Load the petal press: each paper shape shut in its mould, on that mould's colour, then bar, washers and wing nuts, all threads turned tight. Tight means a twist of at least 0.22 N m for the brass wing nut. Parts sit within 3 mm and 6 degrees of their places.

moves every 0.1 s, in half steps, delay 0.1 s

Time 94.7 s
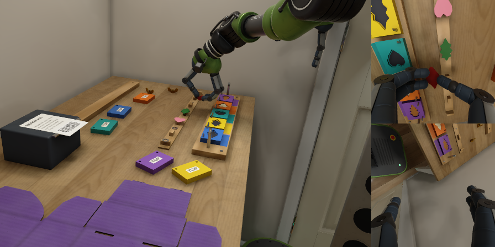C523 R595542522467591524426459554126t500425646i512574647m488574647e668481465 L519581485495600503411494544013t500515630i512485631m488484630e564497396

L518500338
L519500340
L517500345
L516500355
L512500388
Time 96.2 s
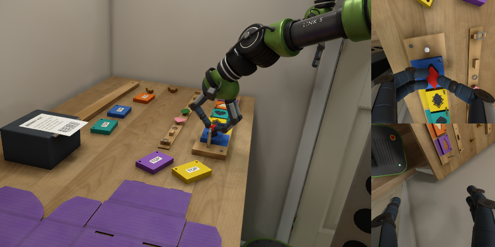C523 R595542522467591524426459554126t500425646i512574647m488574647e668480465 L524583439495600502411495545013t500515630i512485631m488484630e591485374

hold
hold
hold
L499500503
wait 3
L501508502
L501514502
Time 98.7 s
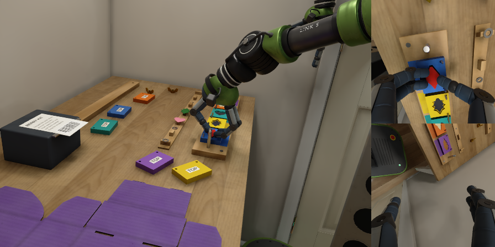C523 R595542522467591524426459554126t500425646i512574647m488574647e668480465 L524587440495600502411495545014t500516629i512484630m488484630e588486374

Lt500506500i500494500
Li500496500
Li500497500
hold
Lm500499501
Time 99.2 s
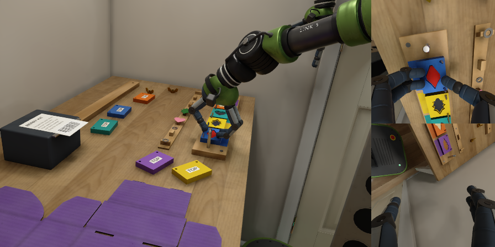C523 R595542522467591524426459554126t500425646i512574647m488574647e668480465 L524587440495600502411495545027t500523629i512478630m488479630e588486374

Li500499501m500498501
hold
Li500501501
hold
hold
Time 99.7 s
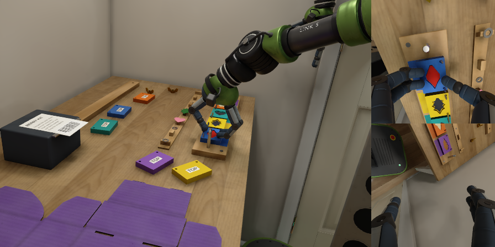C523 R595542522467591524426459554126t500425646i512574647m488574647e668480465 L524587440495600502411495545028t500523629i512477631m488478631e588486374

Li500501500
L498502501
hold
L498494501
L498484501t500501500i500499500
L485472521500494500500t500502500i500498500m500497500
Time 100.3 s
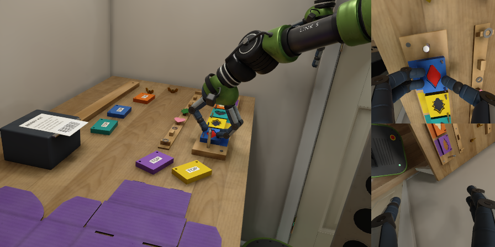C523 R595542522467591524426459554126t500425646i512574647m488574647e668481465 L524586440495600502411495545028t500523629i512479631m488477631e589486374

L461466551500488500500m500498500
L437470582500478500500i500498500m500499500
L420480601501472502500
L415496607501470502500
L416506606501472502500
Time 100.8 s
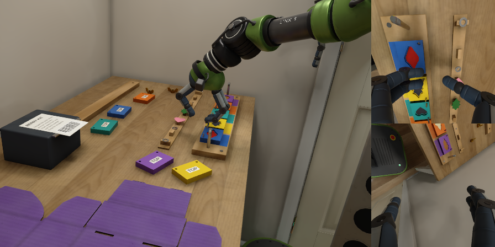C523 R595542522467591524426459554126t500425646i512574647m488574647e668480465 L512581455495600502406494532032t500525629i512476631m488476631e578493384

L433516587500478500500
L453522558500486500500
L476524530500492500500
L490522511
L498516504
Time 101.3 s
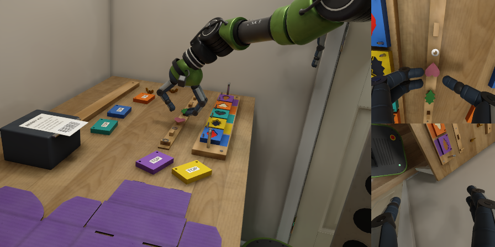C523 R594542522467591524426459554126t500425646i512574647m488574647e668480465 L503585467495600501403494522032t500525629i512476631m488476631e568497397

L500512500
hold
hold
hold
hold
hold
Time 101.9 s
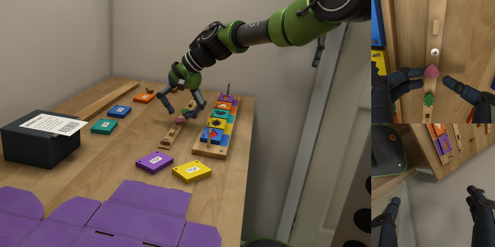C523 R595542522467591524426459554126t500425646i512574647m488574647e668480465 L502587467494600502403494522032t500525629i512476631m488476631e568497398

L502508499
L502516499
L502518499
L500516500
hold
hold
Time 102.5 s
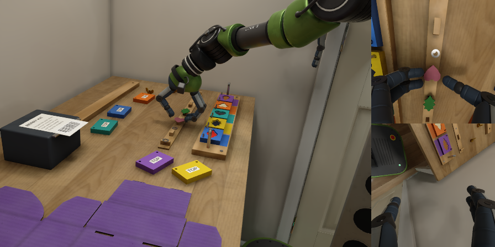C523 R595542522467591524426459554126t500425646i512574647m488574647e668480465 L503590467494600501403494522032t500525629i512476631m488476631e567497399

hold
Lt500496500i500504500m500505500
Lt500495500i500505500
Lt500495500i500505500m500505500
Lt500495500i500505500m500505500
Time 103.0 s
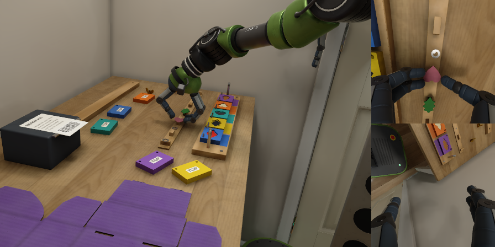C523 R595542522467591524426459554126t500425646i512574647m488574647e668480465 L503590467494600502403494522023t500521629i512480631m488480631e567497399

Lt500495500i500505500m500505500
Lt500499499i500501499m500501499
Lt500500499m500501499
hold
Lt500499500i500501500m500501500
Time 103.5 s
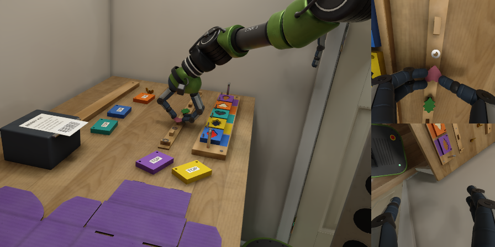C523 R595542522467591524426459554126t500425646i512574647m488574647e668480465 L503590467494600502403494522018t500518629i512482630m488483630e567497399

L500500500
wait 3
L500498500
L500496500
L500490500
L508474502
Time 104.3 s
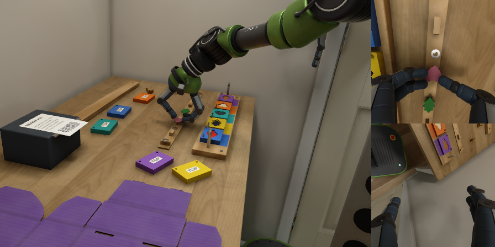C523 R595542522467591524426459554126t500425646i512574647m488574647e668480465 L503590467494600502403494522017t500518629i512483630m488484630e567497398

L521458508500498500500
L563454528500496500500
L607458546
L637474558499496498500
L641486560499496498500
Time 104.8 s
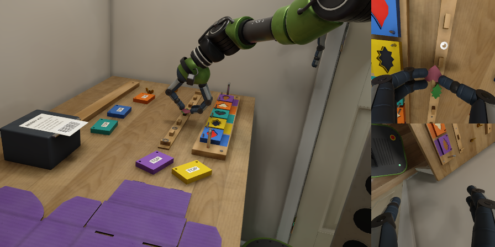C523 R595542522467591524426459554126t500425646i512574647m488574647e668480465 L513582472494600501402494520017t500518629i512483630m488484630e566497393

L616494550
L583500537501496497500
L547506521
L522510510
L508510502
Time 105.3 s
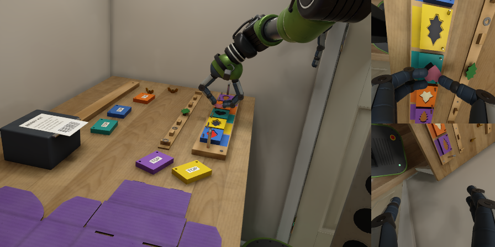C523 R595542522467591524426459554126t500425646i512574647m488574647e668481465 L532582480495600501402494518017t500518629i512483630m488484630e560497396

L502508499
hold
L500502500
hold
hold
hold
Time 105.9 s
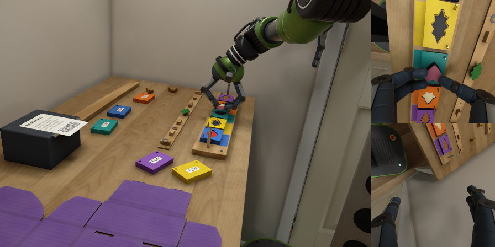C523 R595542522467591524426459554126t500425646i512574647m488574647e668480465 L533583480495600501402495518017t500518629i512483630m488484630e560497396

L502506499
L502514499500498500500
L502518499
L500516500
L500514500500498500500
L500510500
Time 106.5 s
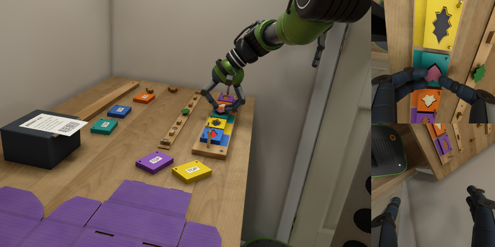C523 R595542522467591524426459554126t500425646i512574647m488574647e668480465 L533586480495600501402495517017t500518629i512483630m488484630e560498398

L500506500
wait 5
L500502500
hold
hold
Lt500502500i500498500m500497500
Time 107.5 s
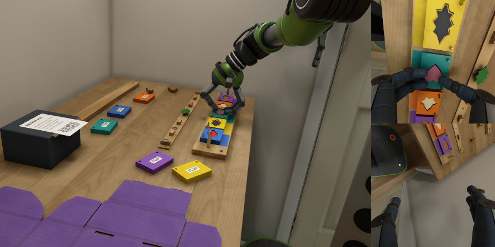C523 R595542522467591524426459554126t500425646i512574647m488574647e668480465 L533587480495600501401495516017t500518629i512483630m488484630e560498398

Lt500505500i500495500m500494500
Lt500506500i500494500m500493500
Lt500506501i500494501m500493501
Lt500505501i500495501m500495501
Li500496501m500496501
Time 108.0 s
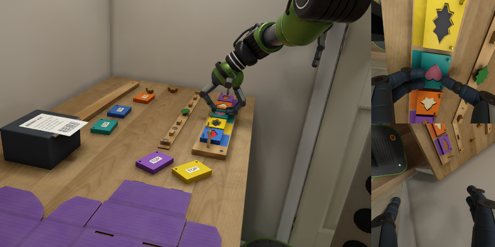C523 R595542522467591524426459554126t500425646i512574647m488574647e668480465 L533587480495600501401495516028t500523629i512478630m488478630e560498398

Lt500503500
hold
Lt500501500i500498501
Lt500499499i500500501m500499500
Lt500498499i500501500m500501500
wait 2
L499488498t500499500
L490476499
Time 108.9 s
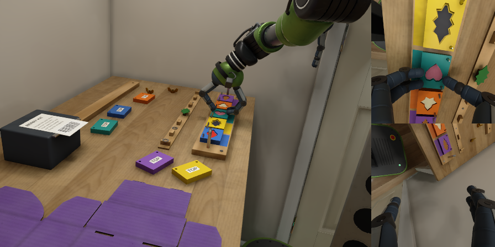C523 R595542522467591524426459554126t500425646i512574647m488574647e668481465 L533587480495600501401495516031t500525629i512477630m488477630e560498398

L450466506501504502500
L407468511501506502500
L374482515501508502500
L365498515499508503500
L392514511499508503500
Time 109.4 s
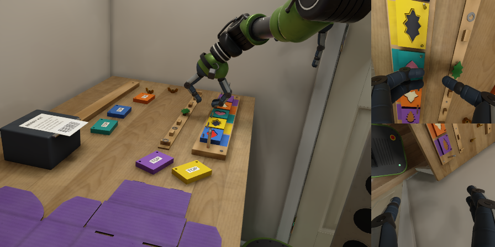C523 R595542522467591524426459554126t500425646i512574647m488574647e668480465 L516582482495600501402495520030t500524629i512477630m488477630e562498401

L428524508
L464524503
L485520502
L496514498
L499510498
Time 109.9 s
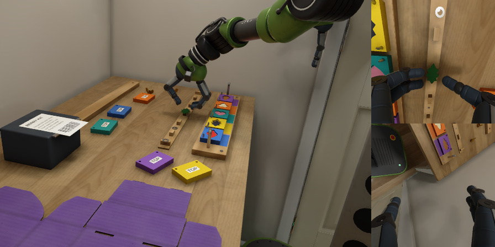C523 R594542522467591524426459554126t500425646i512574647m488574647e668480465 L507586483495600501403494522030t500524629i512477630m488477630e561498407

hold
hold
hold
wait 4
L503506501
L503514501501500502500
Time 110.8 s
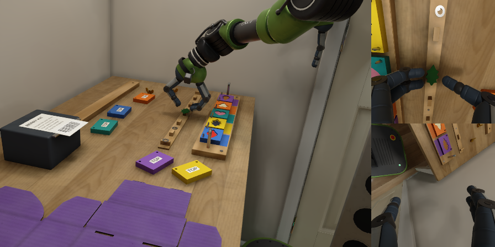C523 R595542522467591524426459554126t500425646i512574647m488574647e668480465 L507587483494600501403494522030t500524629i512477630m488477630e561498407

L501518502
L500516500
hold
hold
hold
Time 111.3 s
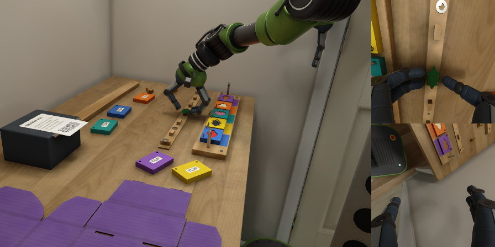C523 R594542522467591524426459554126t500425646i512574647m488574647e668480465 L507590484494600502403493522030t500524629i512477630m488477630e560498408

Lt500498501i500503501m500503501
Lt500489501i500511501m500511501
Li500512500m500512500
Lt500496500i500502500m500502500
Lt500499499i500502499m500502499
Lt500499499i500501499m500501499
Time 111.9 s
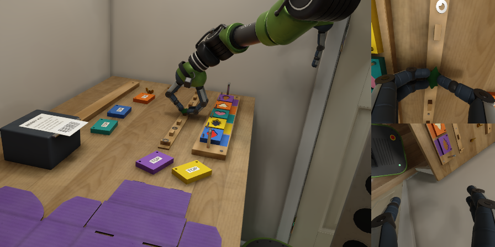C523 R595542522467591524426459554126t500425646i512574647m488574647e668480465 L507590484494600502403493522014t500516629i512485631m488485631e560498408

hold
Lt500497500i500503500m500503500
Lt500499500i500501500m500501500
hold
Li500500499
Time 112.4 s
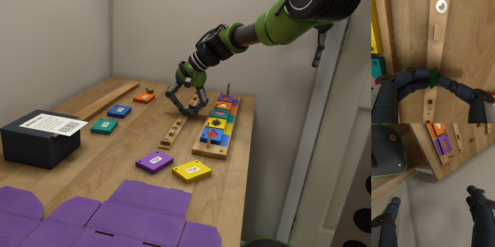C523 R595542522467591524426459554126t500425646i512574647m488574647e668480465 L507590483494600502403493522012t500516630i512486631m488486631e560498408

hold
Li500501500
hold
L500498500
L500496500
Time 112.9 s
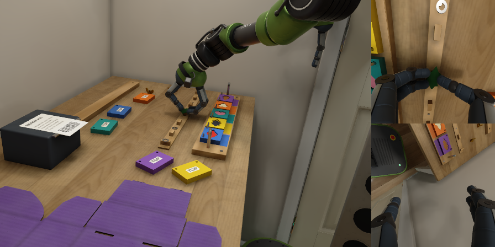C523 R595542522467591524426459554126t500425646i512574647m488574647e668480465 L507590483494600502403493522011t500515629i512487631m488486631e560498408

L500494500
L502488499500496500500
L502482499500488500500
L504474495501468497500
L508468490504444495500
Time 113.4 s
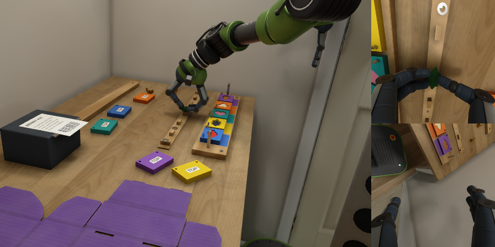C523 R595542522467591524426459554126t500425646i512574647m488574647e668480465 L507587483494600501402494516011t500515629i512487631m488486631e560498408

L512468486505424492500
L517474481507414491500
L520480479508410490500
L522486475511408491500
L522488475511408491500
